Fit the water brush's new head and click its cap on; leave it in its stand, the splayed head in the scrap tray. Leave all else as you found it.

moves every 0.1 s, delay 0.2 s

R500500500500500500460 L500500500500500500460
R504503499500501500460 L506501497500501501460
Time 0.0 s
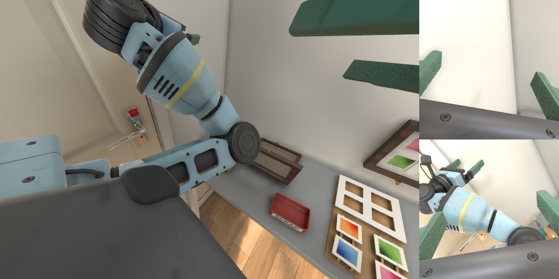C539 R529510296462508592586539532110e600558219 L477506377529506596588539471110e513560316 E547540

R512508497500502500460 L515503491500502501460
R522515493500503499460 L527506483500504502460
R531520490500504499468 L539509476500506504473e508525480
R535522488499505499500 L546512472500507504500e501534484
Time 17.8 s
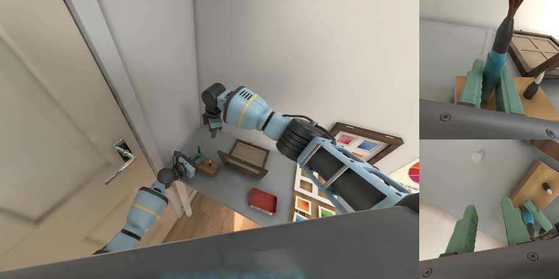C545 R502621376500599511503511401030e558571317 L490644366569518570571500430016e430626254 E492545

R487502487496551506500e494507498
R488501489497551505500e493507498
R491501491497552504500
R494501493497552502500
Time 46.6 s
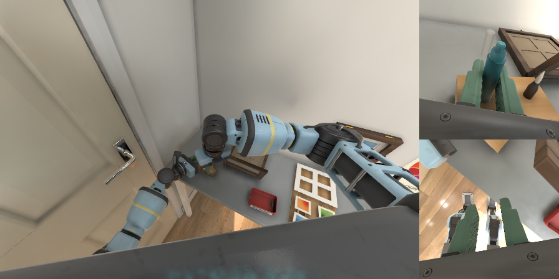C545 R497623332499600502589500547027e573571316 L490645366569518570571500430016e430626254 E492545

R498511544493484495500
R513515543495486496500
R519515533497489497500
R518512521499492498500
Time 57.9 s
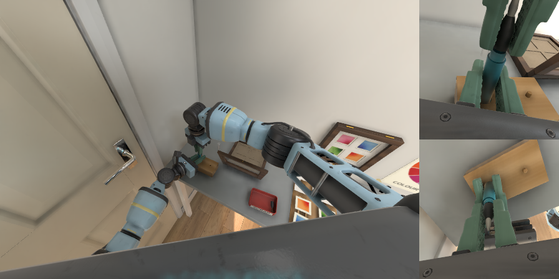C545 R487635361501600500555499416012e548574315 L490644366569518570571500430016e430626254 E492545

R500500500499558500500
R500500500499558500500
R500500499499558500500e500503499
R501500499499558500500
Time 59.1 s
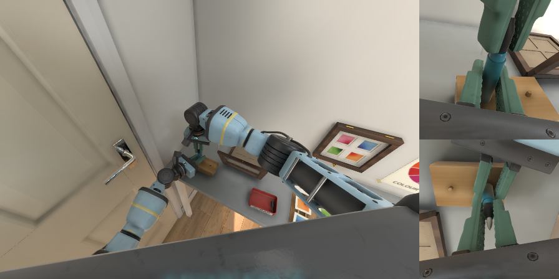C545 R487635361500600500412500547012e547581312 L490644366569518570571500430016e430626254 E492545

R500500500499558501500
R500500500499558501500
R500501500500557500500
R500500500500541500500
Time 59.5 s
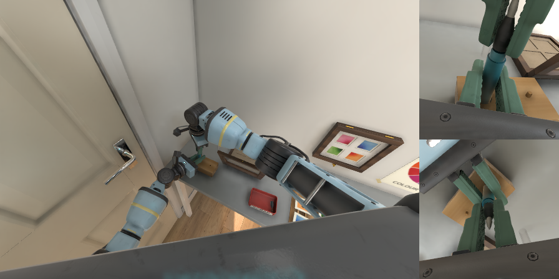C545 R487635361500600500479500598012e545585310 L490644366569518570571500430016e430626254 E492545

R500500500500517500500
R500500500500504500500
hold
R500500500500499500510
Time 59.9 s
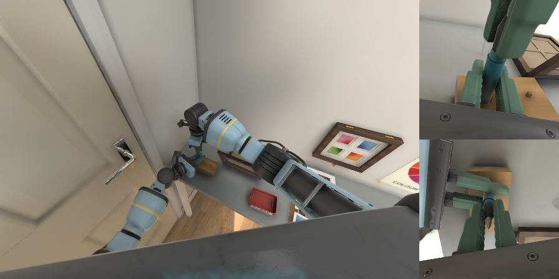C545 R487635361500600501527499596012e544586309 L490644366569518570571499430016e430626254 E492545

R500500500500491500507
R500500500500479500500e503495504
R500500500500464500500
R500500500500451500500
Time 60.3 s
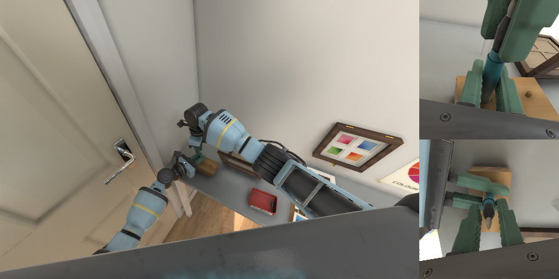C545 R487635361500600501518499598019e545586310 L490644366569518570571500430016e430626254 E492545

R499500500500444500500
R500500500501442500500
R500500500501442500500e505491505
R500500500500442500500
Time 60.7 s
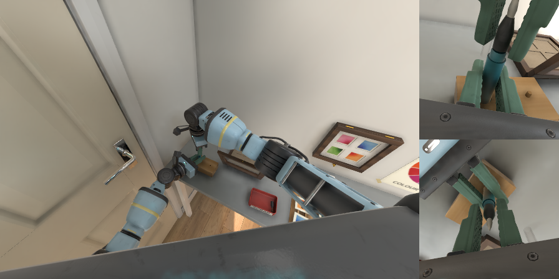C545 R487635361499600500446500584019e546583311 L490644366569518570571500430016e430626254 E492545

R500499500500441500500
R500500500501442500500
R500500500501442500500
R500500500501442499500
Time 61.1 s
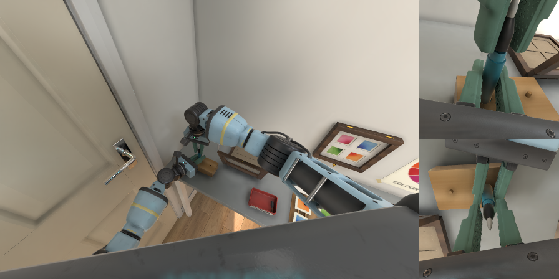C545 R487635361499600500401499512019e548580313 L490644366569518570571500430016e430626254 E492545

R500501500500442499500e501491503
R500500500500442500500
R501499500500442500500
R500500499501441500500
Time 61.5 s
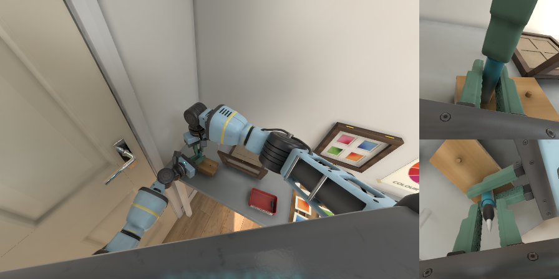C545 R487635361500600499427500431019e548576314 L490644366569518570571500430016e430626254 E492545

R499500500501442500500
R500500500501442500500e500492502
R500500500500442500500
R500500500501442500500
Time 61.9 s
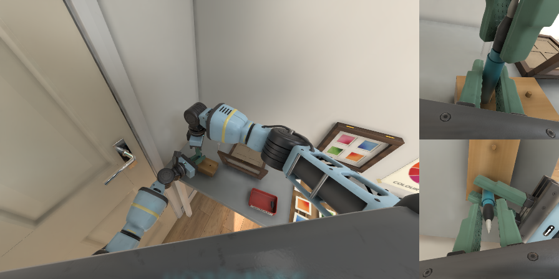C545 R487635361500600500507500400019e548574315 L490644366569518570571500430016e430626254 E492545

R500501499501442499500
R500500500501442499500
R500500501500442500500
R500500500500443500489e502494502
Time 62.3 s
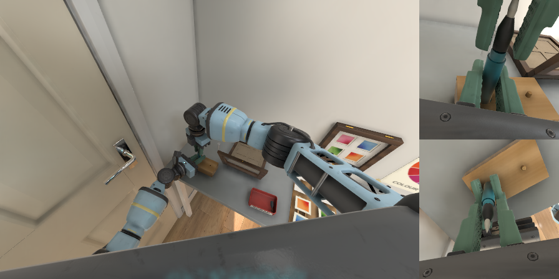C545 R487635361501600500581499442019e548573315 L490644366569518570571500430016e430626254 E492545

hold
R500500500500503500500
R500500500500532500500
R500500500500550500500
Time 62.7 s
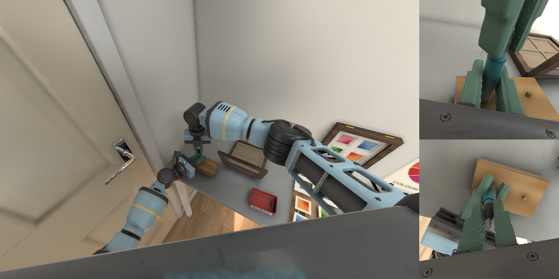C545 R487635361501600500600499497012e549571316 L490644366569518570571500430016e430626254 E492545

R500500500499557501500
R500500500499558501500e500503499
R500500500499558500500
R500500500499558500500
